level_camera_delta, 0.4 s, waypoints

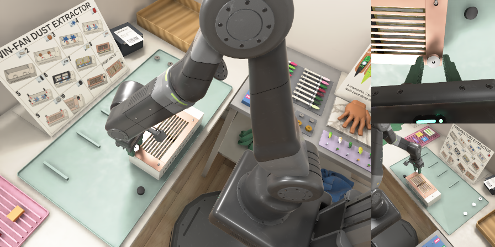R -71 696 386, 0 100 1, -42 1 -91, 35. Base. Camera 790, 10 82 57, 99 -12 0

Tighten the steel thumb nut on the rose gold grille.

R500500500500500500474 B500500500
